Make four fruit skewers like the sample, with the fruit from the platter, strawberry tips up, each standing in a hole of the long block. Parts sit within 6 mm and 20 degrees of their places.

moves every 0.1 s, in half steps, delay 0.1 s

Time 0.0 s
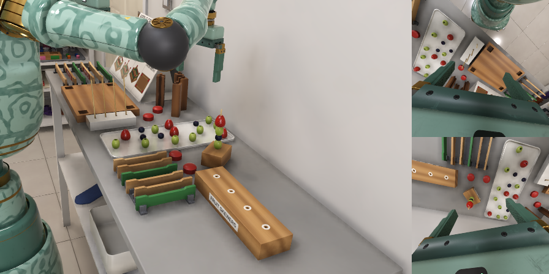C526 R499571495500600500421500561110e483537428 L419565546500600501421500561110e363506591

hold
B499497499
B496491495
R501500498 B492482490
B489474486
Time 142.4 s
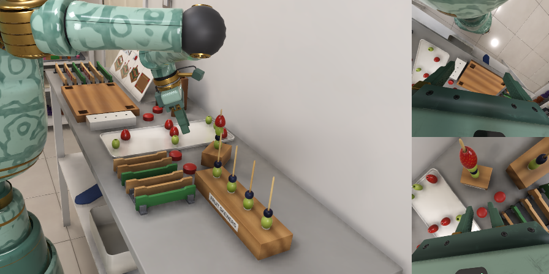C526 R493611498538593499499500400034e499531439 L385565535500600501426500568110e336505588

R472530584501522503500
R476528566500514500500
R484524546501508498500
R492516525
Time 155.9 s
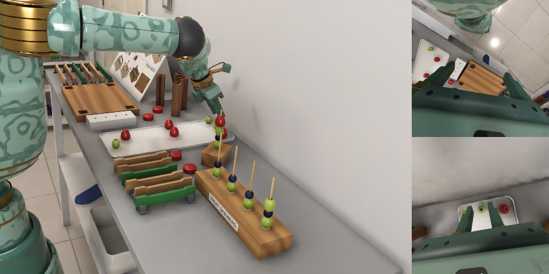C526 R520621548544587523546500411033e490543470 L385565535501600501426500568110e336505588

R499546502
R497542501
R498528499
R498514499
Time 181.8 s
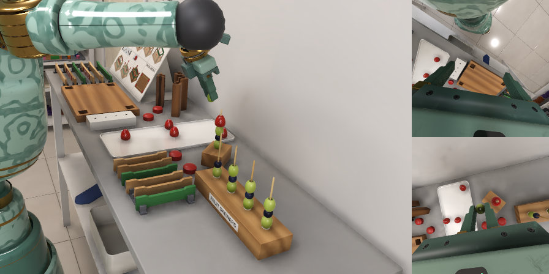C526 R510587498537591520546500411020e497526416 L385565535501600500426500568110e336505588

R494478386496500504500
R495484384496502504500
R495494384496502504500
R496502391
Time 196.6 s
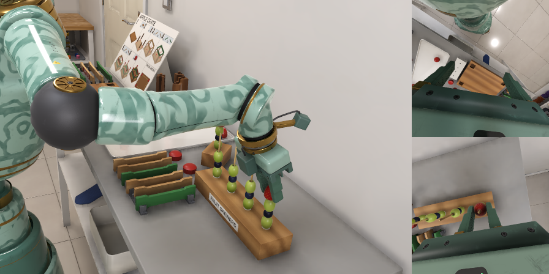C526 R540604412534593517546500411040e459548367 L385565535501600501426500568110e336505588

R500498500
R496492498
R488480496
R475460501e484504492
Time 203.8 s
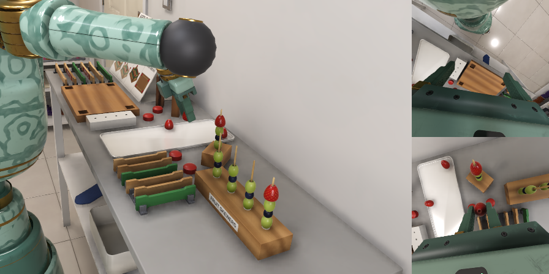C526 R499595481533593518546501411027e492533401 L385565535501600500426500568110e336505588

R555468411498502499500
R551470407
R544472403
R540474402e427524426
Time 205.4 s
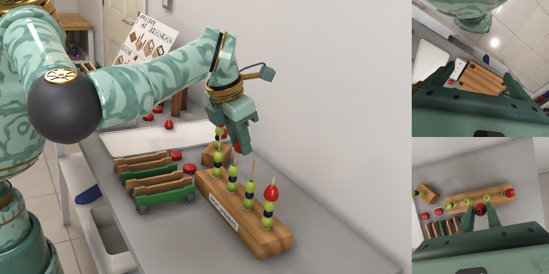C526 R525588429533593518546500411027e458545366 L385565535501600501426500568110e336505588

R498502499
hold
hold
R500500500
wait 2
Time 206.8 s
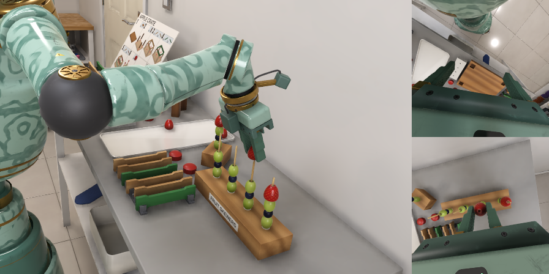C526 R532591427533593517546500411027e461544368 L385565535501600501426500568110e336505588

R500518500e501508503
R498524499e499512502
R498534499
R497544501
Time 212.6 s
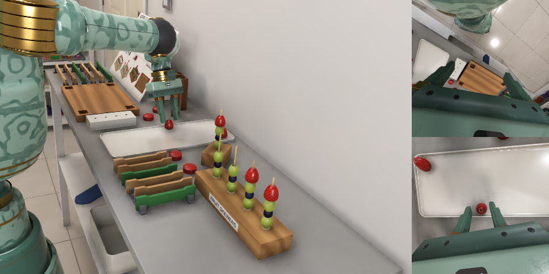C526 R481628541523593470421500439040e472550491 L385565535501600501426500568110e336505588

R498514499
hold
hold
R501498498500500500485
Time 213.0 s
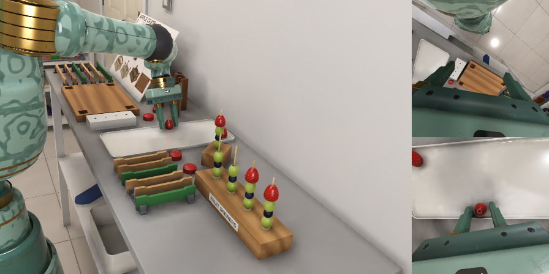C526 R481630541523593470421500439040e472551492 L385565535501600501426500568110e336505588

hold
R500500500
hold
hold
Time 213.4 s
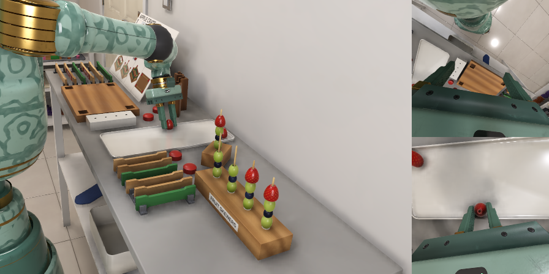C526 R481630542523593470421500439026e472551492 L385565535501600501426500568110e336505588

hold
R498486499
R500470496
R510450480502492501500
R518436460500482500500
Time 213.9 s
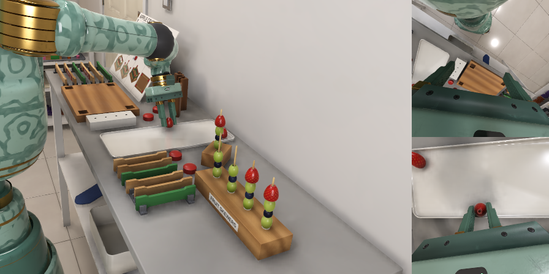C526 R481625540524593471422500437026e476547489 L384565535501600500426500568110e336505588

R524432438500474500500
R529438423500470500500
R532444418500466500500
R532450418498464499500e552458410
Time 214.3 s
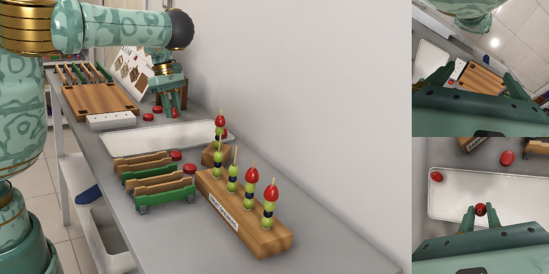C526 R486613527529593476435501424026e489537472 L385565535501600500426500568110e336505588

R531456419498464499500e543466410
R531462419497464501500
R530464421497464501500
R529466423498464499500
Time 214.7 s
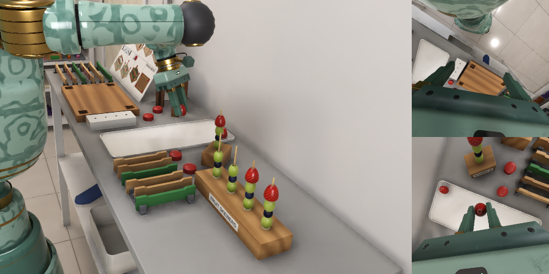C526 R493605511534593484457500410026e498531452 L385565535501600500426500568110e336505588

R528468425498464499500
R528470427498464499500
R528472427498464499500
R528472425498464499500
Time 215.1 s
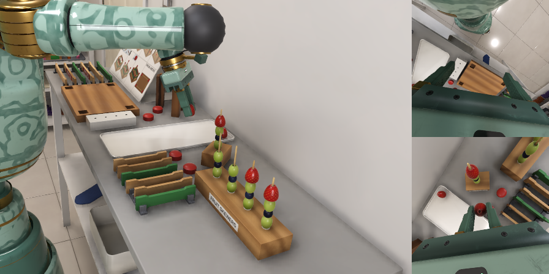C526 R498598495537593494483500402026e499531429 L385565535501600500426500568110e336505588

R529474423498464499500
R528474420498464499500
R530476417498464499500
R531478415500464500500
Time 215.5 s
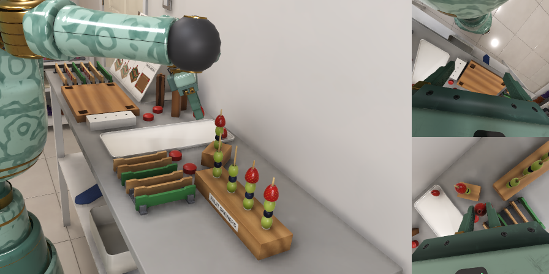C526 R504593479537593504510500400026e493533403 L385565535501600500426500568110e336505588

R531478410500464500500
R532478404498466499500
R533484402498468499500
R532488409498472499500
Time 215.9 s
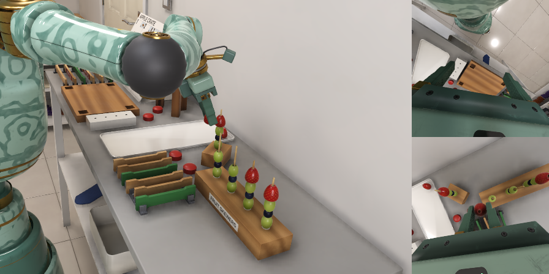C526 R511588460535593513534501406026e477537379 L385565535501600500426500568110e336505588

R526494426498480499500
R519498445498490499500e459514466
R510502467498496499500e476510481
R506502483e489506490
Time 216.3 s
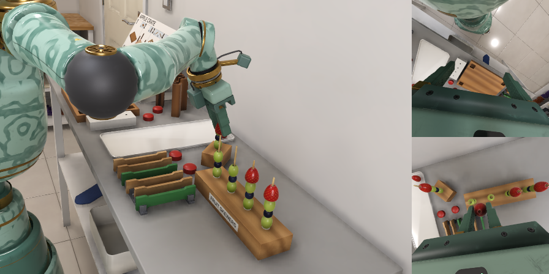C526 R516588445533593517546500411026e466539370 L385565535501600501426500568110e336505588

R504500493e497502496
R500502496
hold
R498502499
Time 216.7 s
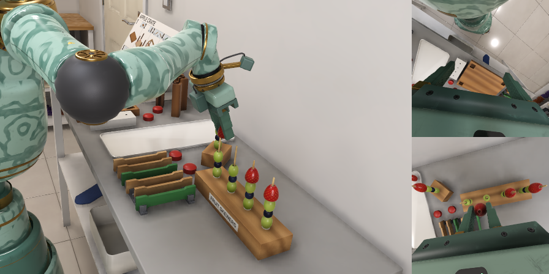C526 R516588444533593517546500411026e466539370 L385565535501600501426500568110e336505588

R500502500
hold
hold
hold
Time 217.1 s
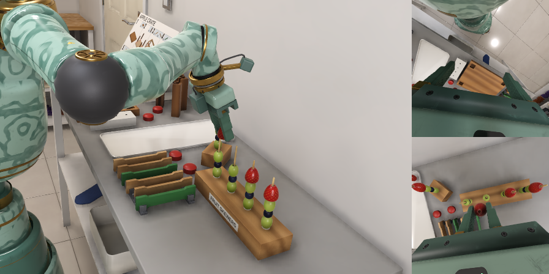C526 R517589444533593517546500411026e466539370 L385565535501600501426500568110e336505588

R510500498
R522502495
R530504495
R530506495
R522506495
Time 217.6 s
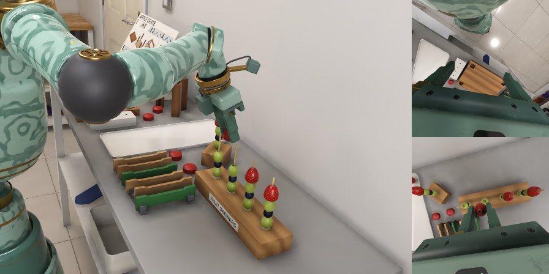C526 R522590443533593517546500411026e467539371 L385565535501600501426500568110e336505588

R513508496
R505510498
R500514500
R500518500
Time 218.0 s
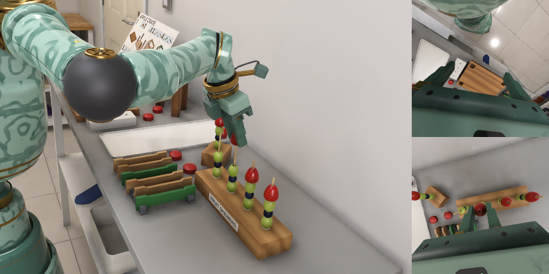C526 R524591443533593517546500411026e468539371 L385565535501600501426500568110e336505588

R500522500
R498534499
R497546501
R499542502e503508504 Le500498500
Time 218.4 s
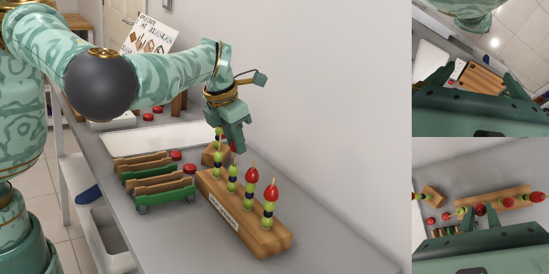C526 R524598442533593517546500411026e468539372 L385565535501600501426500568110e336505588

R500532500
R500516500
hold
R498500499
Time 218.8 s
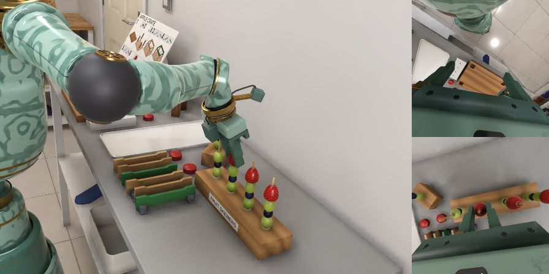C526 R524604443534593517546500411026e469540372 L385565535501600501426500568110e336505588

hold
R498500499500500500514
hold
R500498500
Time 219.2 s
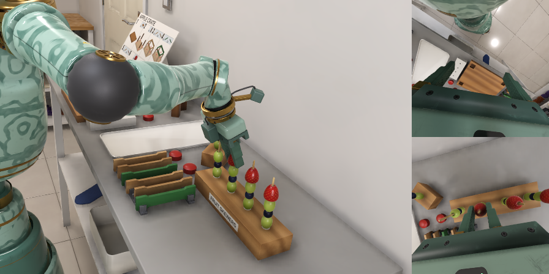C526 R524604443534593517546500411040e469540372 L385565535501600501426500568110e336505588

hold
R500496500
R500484500
R499466502
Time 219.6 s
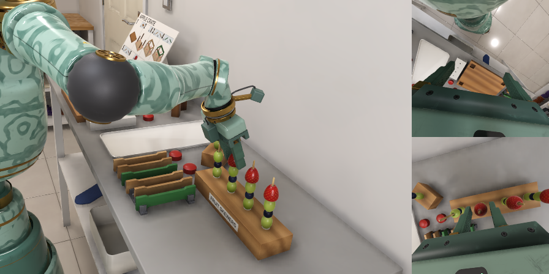C526 R524603443533593517546500411040e469540372 L385565535501600501426500568110e336505588

R499440511500506500500
R500416522500510500500
R501410543500514500500
R500416563500518500500
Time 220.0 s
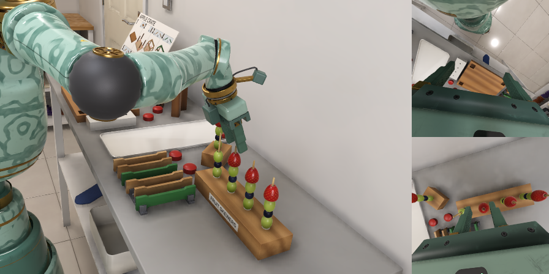C526 R524589446534593516541500409040e472538375 L385565535501600501426500568110e336505588

R500434585500520500500
R500454598502522501500
R501476606502522501500
R502492608500524500500e565472606
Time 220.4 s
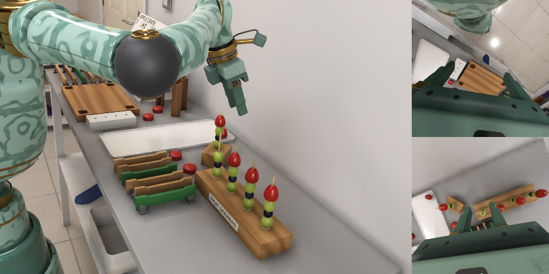C526 R524577464536593510527500404040e487533392 L385565535501600501426500568110e336505588

R501506610500524500500e557474613
R499516609500524500500e546478614
R498526606502524501500e535488618
R500532603503524499500e524492613
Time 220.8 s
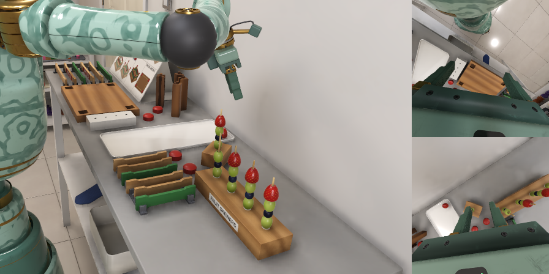C526 R524579487537593503510499400040e497528417 L385565535500600501426500568110e336505588

R500542598503524499500
R498550597501524498500
R499556596500524500500
R499562591502522501500
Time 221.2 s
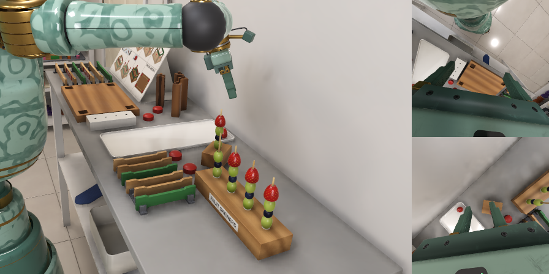C526 R525588508537593496492499400040e499530442 L385565535501600501426500568110e336505588

R501568583503520499500
R500576576501520498500
R500584567501518498500
R499586555503516499500
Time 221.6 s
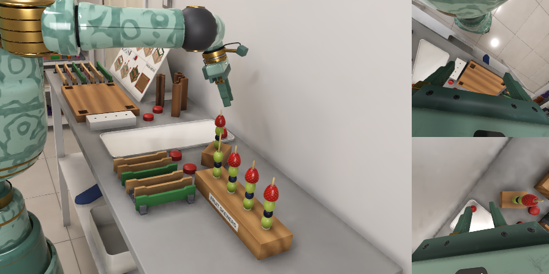C526 R525603526536593490476499403040e494538464 L385565535501600501426500568110e336505588

R500576536503510499500
R502558519
R504536504500502500500
R503518499
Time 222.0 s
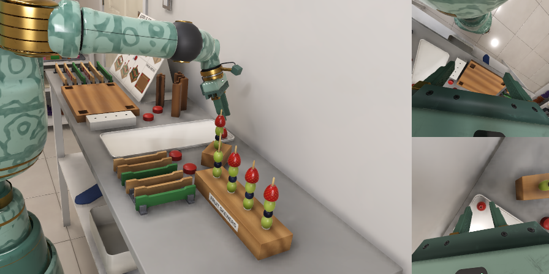C526 R525617533536593488470500405040e489546472 L385565535501600501426500568110e336505588

R501508498
hold
R501500498
hold
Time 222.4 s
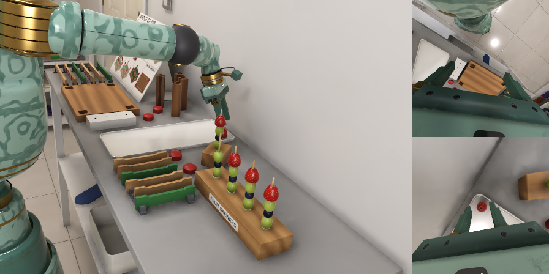C526 R525619533535593488470499405040e488547472 L385565535501600501426500568110e336505588

hold
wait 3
R498510499
R498524499
R498540499
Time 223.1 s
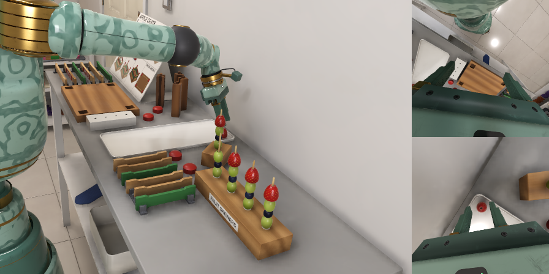C526 R525622533535593488470499405040e488549473 L385565535501600501426500568110e336505588

R498548499
R498542499
R498530499
R498514499
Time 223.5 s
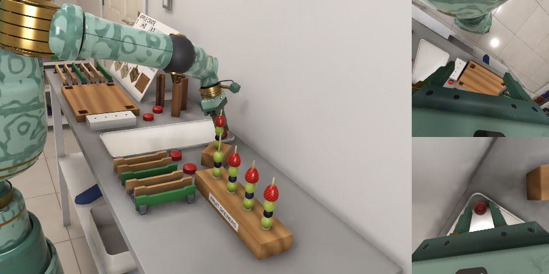C526 R525630533535593488470499405040e486554475 L385565535501600501426500568110e336505588

hold
R500498500
R500498500501500498484
hold
hold
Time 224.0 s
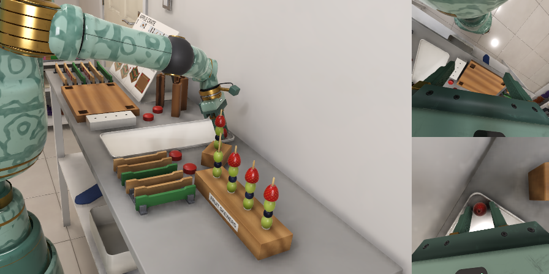C526 R525630533536593489470500405028e485554475 L385565535501600501426500568110e336505588

hold
hold
hold
R500484500
R501464498500498500500e513472493
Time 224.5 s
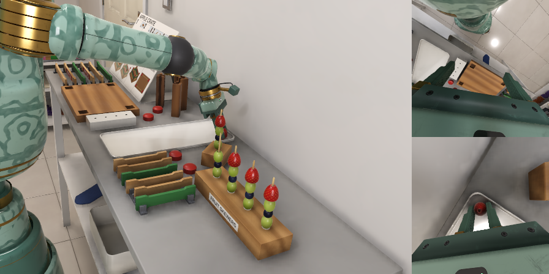C526 R525629533536593489470500405026e486553474 L385565535501600501426500568110e336505588

R500434496500492500500
R496410489500486500500
R495394478500480500500
R493392465499476502500
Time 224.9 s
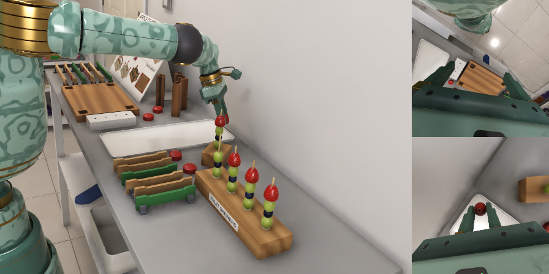C526 R524612531537592492479500402026e492542466 L385565535501600500426500568110e336505588

R489400450499474502500
R487408436500472500500
R484420420500472500500
R480434410499470502500e515462389
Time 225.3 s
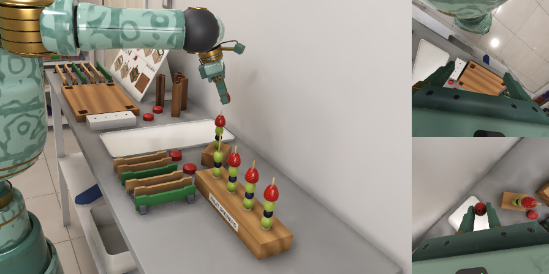C526 R521593518538592500499501400026e499532446 L385565535501600500426500568110e336505588

R479448403497470501500
R477462397498470499500
R477476393498470499500
R477486390499470502500
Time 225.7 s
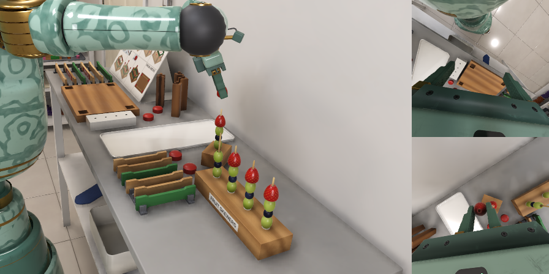C526 R517585497538592508521500402026e498529421 L385565535501600500426500568110e336505588

R476494387499472502500
R476502387497474501500
R477510390497476501500
R477514395497478501500
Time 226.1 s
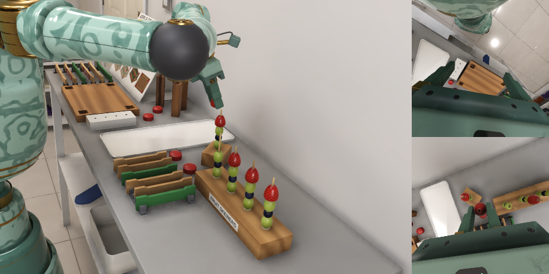C526 R512585474535593515539500408026e488533394 L385565535501600500426500568110e336505588

R480514414498486499500
R486512437498492499500
R494508463
R496504480
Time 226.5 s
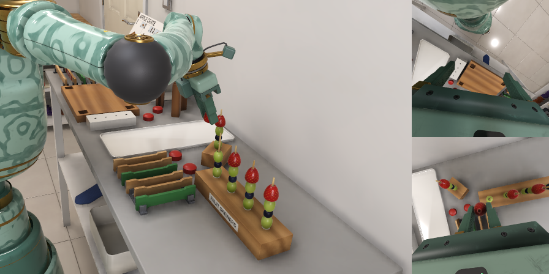C526 R508588460534593517546500411026e477536380 L384565535501600501426500568110e336505588

hold
R500500496
R499502497
hold
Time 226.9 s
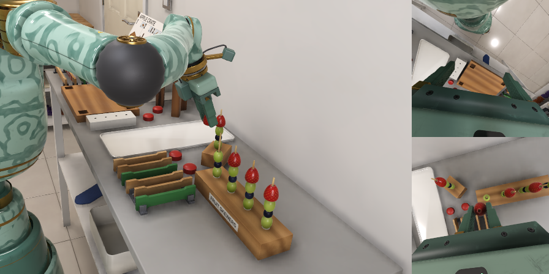C526 R508588459534593517546500411026e476536379 L385565535501600501426500568110e336505588

R500502500
R500502500
hold
hold
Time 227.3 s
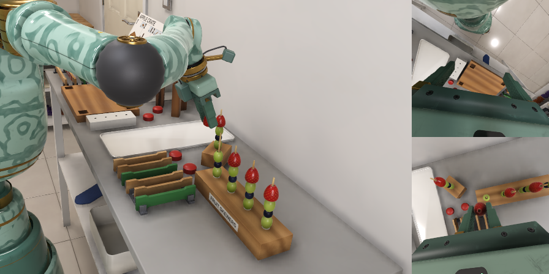C526 R508589459534593517546500411026e476536379 L385565535501600501426500568110e336505588

hold
R511500496
R523502494
R530504495
R528504494
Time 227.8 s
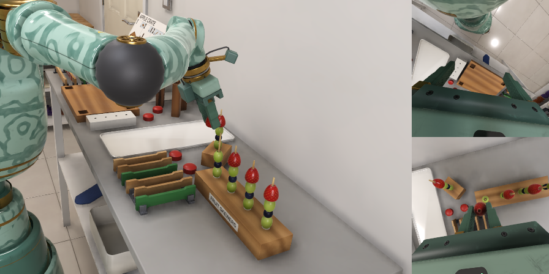C526 R511589458533593517546500411026e477536379 L385565535501600501426500568110e336505588

R521506495
R513508497
R505510498
R500514500
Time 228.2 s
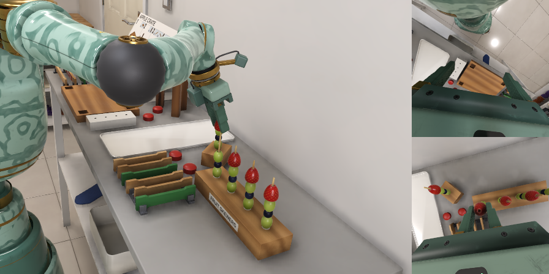C526 R515591458533593517546500411026e477536379 L385565535501600501426500568110e336505588

R500518500
R498522499
R498534499
R499544502
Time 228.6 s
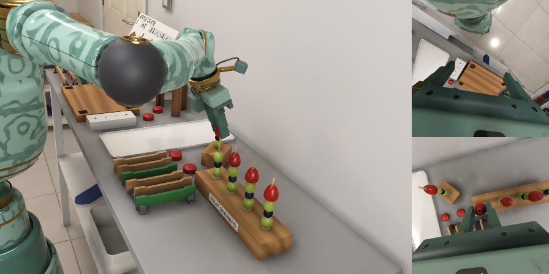C526 R515595457533593517546500411026e477536379 L385565535501600501426500568110e336505588

R500544500
R500534500
R498518499
hold
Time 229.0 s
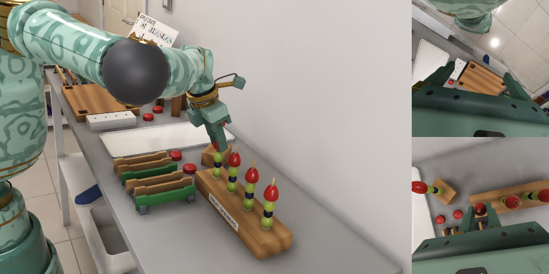C526 R515604458534593517546500411026e478536380 L385565535501600501426500568110e336505588

hold
R500498500
hold
hold
R500498500500500500514
